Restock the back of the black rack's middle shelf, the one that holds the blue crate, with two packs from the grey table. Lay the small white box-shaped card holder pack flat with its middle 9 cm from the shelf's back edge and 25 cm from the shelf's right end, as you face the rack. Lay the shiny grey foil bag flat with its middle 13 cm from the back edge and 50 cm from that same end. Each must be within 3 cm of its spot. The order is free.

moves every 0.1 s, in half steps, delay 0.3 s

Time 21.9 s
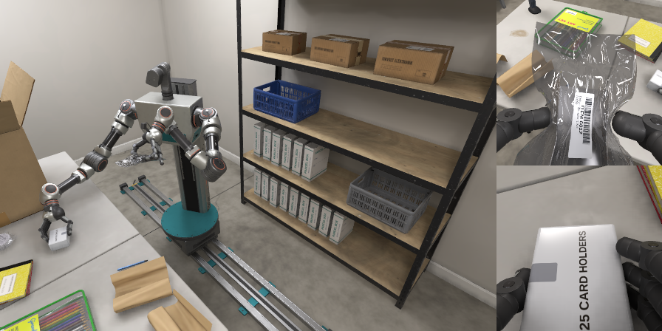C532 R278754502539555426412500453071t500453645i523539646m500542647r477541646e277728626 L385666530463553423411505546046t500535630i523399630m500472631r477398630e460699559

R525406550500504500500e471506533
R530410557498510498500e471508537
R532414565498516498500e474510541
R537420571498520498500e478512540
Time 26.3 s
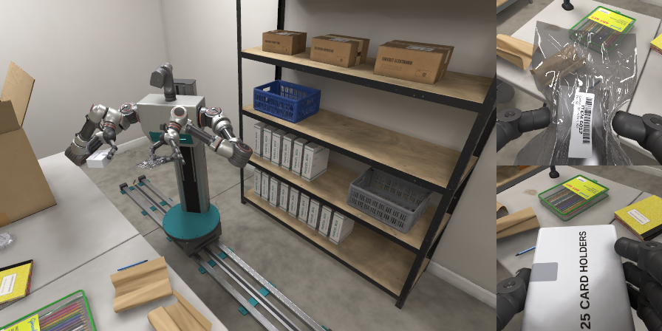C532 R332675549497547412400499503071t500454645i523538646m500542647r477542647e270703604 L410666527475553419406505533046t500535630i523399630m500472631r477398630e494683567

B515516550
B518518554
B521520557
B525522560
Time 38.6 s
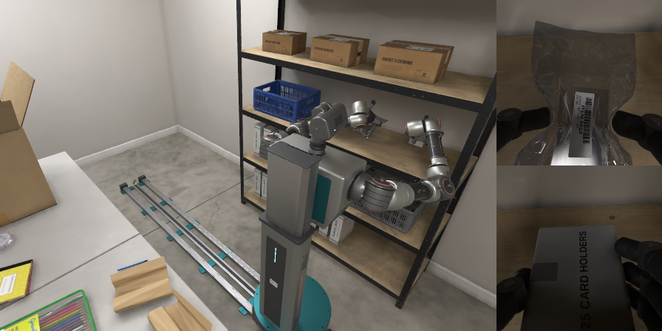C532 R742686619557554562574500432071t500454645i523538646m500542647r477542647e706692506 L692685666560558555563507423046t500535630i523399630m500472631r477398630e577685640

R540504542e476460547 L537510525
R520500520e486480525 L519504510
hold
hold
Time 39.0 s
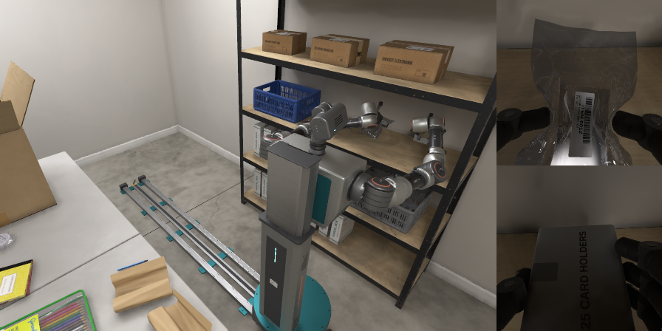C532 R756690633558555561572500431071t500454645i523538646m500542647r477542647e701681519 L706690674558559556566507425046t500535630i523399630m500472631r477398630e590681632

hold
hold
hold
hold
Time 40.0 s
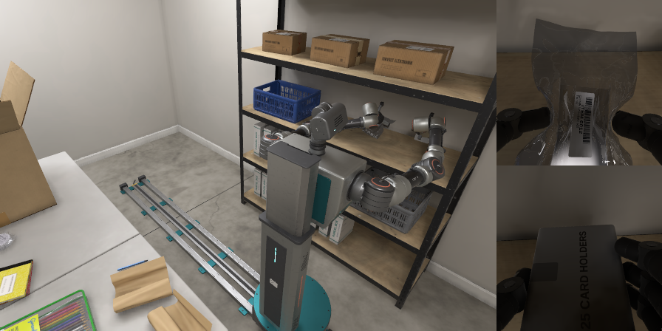C532 R758690635558554561572500431071t500454645i523538646m500542647r477542647e699678522 L707691675558559556566507425046t500535630i523399630m500472631r477398630e592680630

hold
hold
hold
hold
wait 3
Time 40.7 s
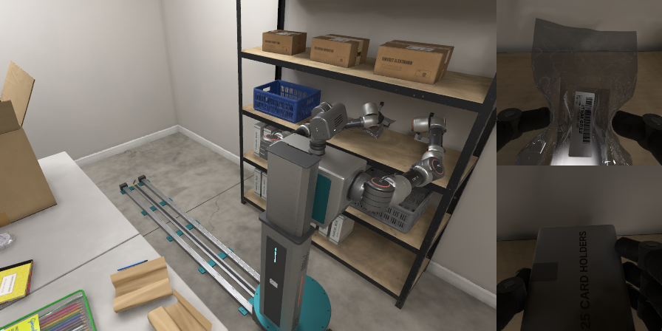C532 R758690635558554561572500431071t500454645i523538646m500542647r477542647e699678522 L707691675558559556566507425046t500535630i523399630m500472631r477398630e592680630

hold
hold
hold
hold
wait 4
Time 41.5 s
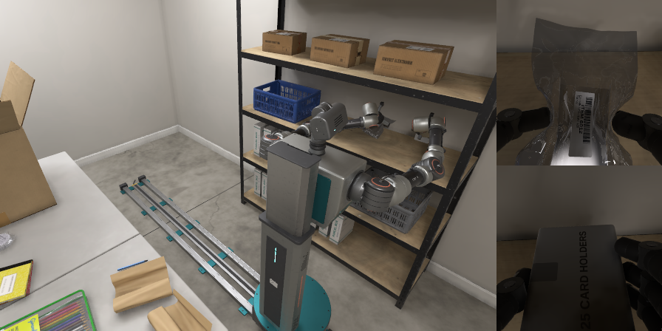C532 R758690635558554561572500431071t500454645i523538646m500542647r477542647e699678522 L708691675558559556566507425046t500535630i523399630m500472631r477398630e593680630

hold
hold
hold
hold
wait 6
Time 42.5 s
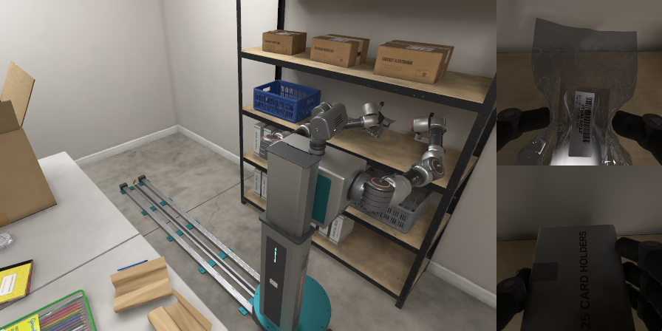C532 R758690635558554561572500431071t500454645i523538646m500542647r477542647e699678522 L708691675558559556566507425046t500535630i523399630m500472631r477398630e592680630

hold
hold
hold
hold
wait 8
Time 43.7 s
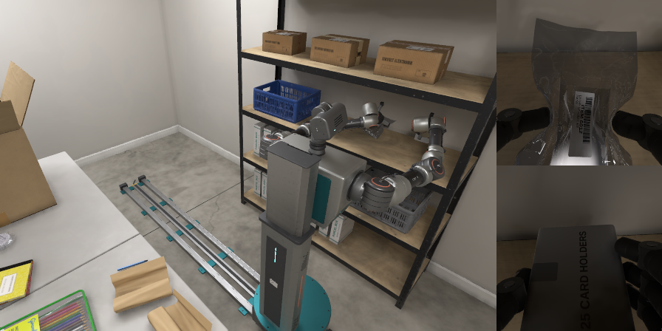C532 R758690635558554561572500431071t500454645i523538646m500542647r477542647e699678522 L707691675558559556566507425046t500535630i523399630m500472631r477398630e592680630

R505522506498502500500 L507524507
R511544513 L513550513
R511552513e493500511 L513560515
R507546507e498502504 L509554511
R504534502e496514504 L504544504
R500526500e496516502 L500534498
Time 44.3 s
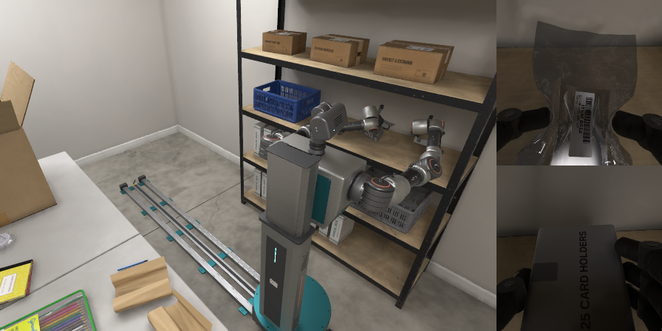C532 R759696637558555560572500430071t500454645i523538646m500542647r477542647e698679524 L709698677558559556566507425046t500535630i523399630m500472631r477398630e594683628

R498516498 L500518500500500500500
hold
hold
R500500500
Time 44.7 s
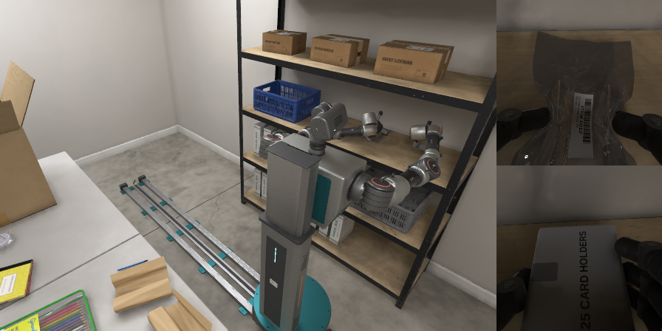C532 R760703637558555560572500430071t500454645i523538646m500542647r477542647e697681524 L710707678558559556566507425046t500535630i523399630m500472631r477398630e595687626

hold
hold
Rt500506500i500499500m500495499r500496500 Lt500499500m500500501
Rt500502500i500499500m500499500r500499500 Lt500506507m500493507
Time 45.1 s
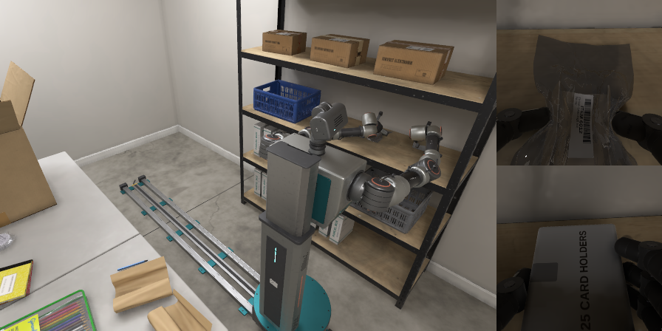C532 R760704637558554560572500430071t500454645i523538646m500542647r477542647e697681524 L710707678558559556566507425046t500535630i523399630m500472631r477398630e595687626

Rt500499500i500501500m500501500r500501500 Lt500517514i500499499m500478514r500499499
Rt500499500i500502500m500501500r500501500 Lt500525514m500471513
Rt500498500i500503500m500502500r500502500 Lt500523509m500478508
Rt500497500i500503500m500503500r500503500 Lm500486502
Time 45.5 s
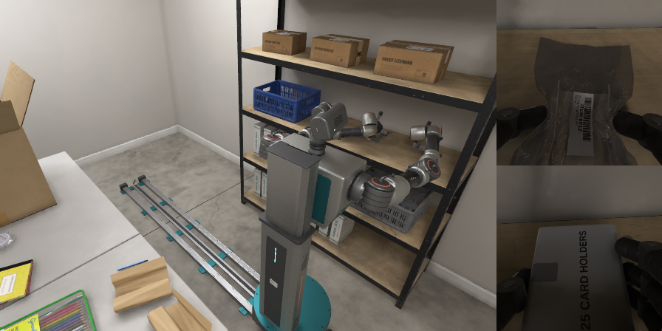C532 R760704637559554560572500430072t500453645i523538646m500543647r477542647e697681524 L710707678558559556566507425053t500538633i523399630m500467636r477398630e595687626

Rt500493500i500510500m500507500r500507500 L500502500r500498498
Rt500489500i500518500m500511500r500512500
Rt500488500i500517500m500512500r500513500 Lm500499500
Rt500493500i500511500
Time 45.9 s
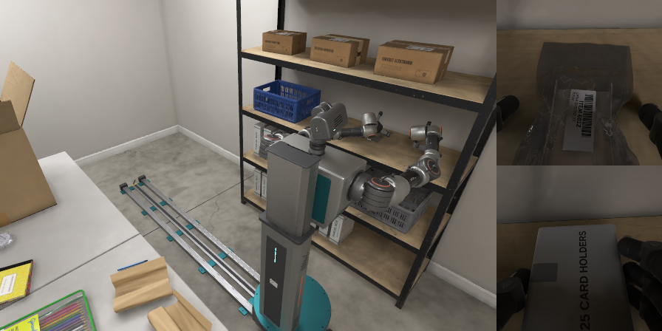C532 R760704637558555560572500430077t500451645i523541646m500545647r477545647e697681524 L710707678558559556566507425106t500563645i523398629m500440646r477399631e595687626

Ri500504500
hold
hold
hold
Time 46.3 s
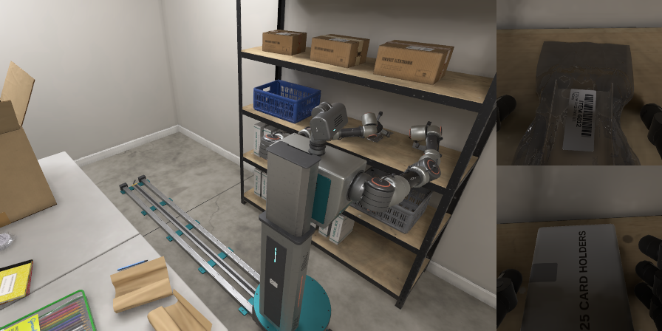C532 R760704637558555560572500430100t500440645i523558647m500558647r477558647e697681524 L710707678558559556566507425108t500563645i523398629m500438646r477399631e595688626

R498494498 L498492498
R489468489 L489466489
R480442476 L476440476
R464432459502500498500 L462430461502500498500e459492534
R451436449504500498500 L449434451503500494500e450500541
R442452437504498498500 L440446440503500492500e440512540
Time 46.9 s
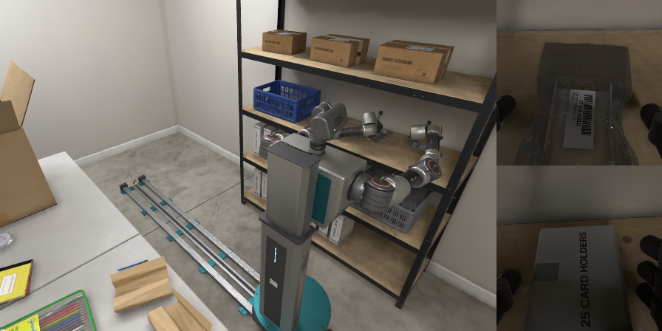C532 R759701636558555560572500430100t500440645i523558647m500558647r477558647e698681523 L710704677558559556566507425108t500563645i523398629m500438646r477399631e594687627

R435464428506498495500 L433458430503502492500e439518536
R430468424506498495500 L429462427505502489500e443518532
R430468424506496495500 L427460427505500489500e450516525
R430466424506496495500 L427462427505500489500e461520516
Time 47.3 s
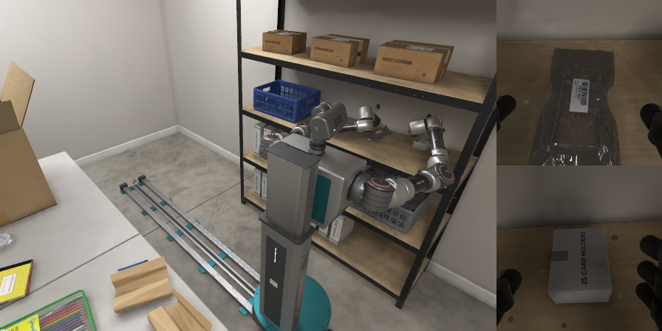C532 R749687626559552562572500431100t500440645i523558647m500558647r477558647e706681510 L699690667561555557566506425108t500563645i523398629m500438646r477399631e583687636

R430468424506498495500 L429462427505500489500e476536502
R430468424506498495500 L429462429505500489500
R433470428506496495500 L433464432503500492500
R446474441504498496500 L444470443503500494500
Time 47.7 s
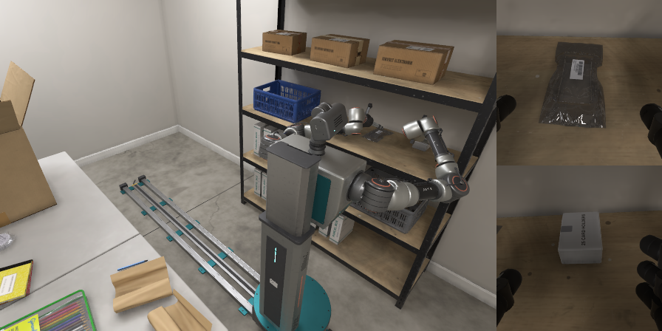C532 R733680610560546565573500432100t500440645i523558647m500558647r477558647e711683495 L683681651566547559565503424108t500563645i523398629m500438646r477399631e572692642

R462482460504498498500 L460480460503500494500
R482492482 L480490482e496498502
R496500496
hold
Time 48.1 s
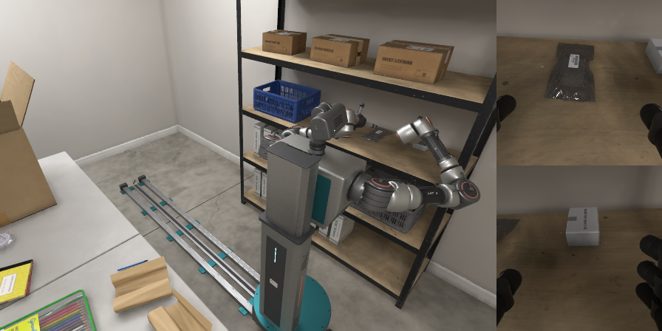C532 R719673595561540568575500433100t500440645i523558647m500558647r477558647e714682484 L668673637569540560565501424108t500563645i523398629m500438646r477399631e569697642

R500500500
L500500498
hold
hold
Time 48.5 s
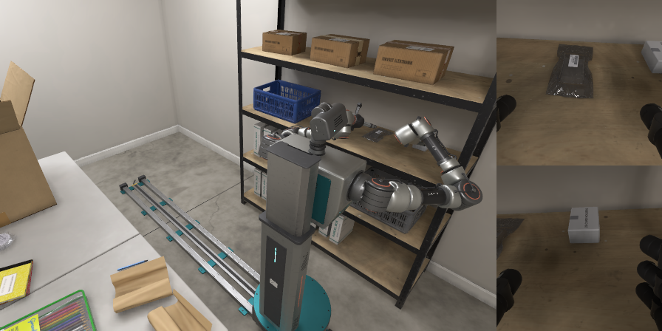C532 R716672592561539569575501434100t500440645i523558647m500558647r477558647e714682482 L665672635570539560565500424108t500563645i523398629m500438646r477399631e568696642

hold
hold
hold
hold
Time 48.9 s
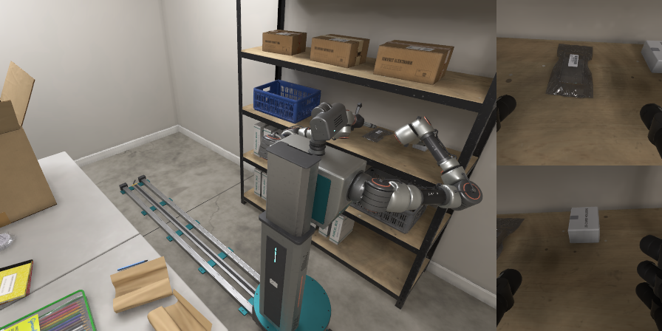C532 R716672592561539569575501434100t500440645i523558647m500558647r477558647e714682483 L665672634570539560565500424108t500563645i523398629m500438646r477399631e568696642

hold
hold
hold
hold
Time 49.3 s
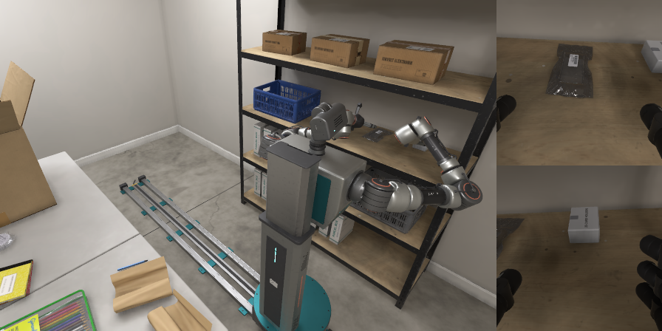C532 R716672592561539569575501434100t500440645i523558647m500558647r477558647e714682483 L665672634570539560565500424108t500563645i523398629m500438646r477399631e568697642

hold
hold
hold
hold
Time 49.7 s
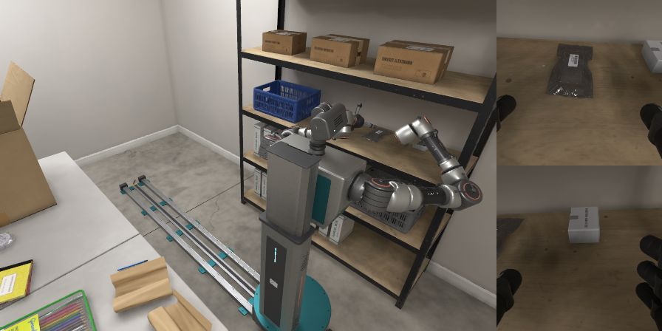C532 R716672592561539569575501434100t500440645i523558647m500558647r477558647e714682483 L665672634570539560565500424108t500563645i523398629m500438646r477399631e568697642

done
